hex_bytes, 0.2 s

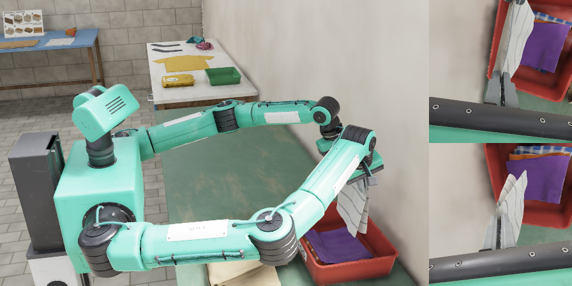R 421 673 1030, 30 90 31, -92 36 -17, 4. L 398 672 1143, 37 93 -7, -92 36 -17, 4. Base. Camera 968, -1 45 89, 100 3 0

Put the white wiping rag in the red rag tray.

83076188C81B7FD7F4FAF7EF76C89083980E805FBD800800800
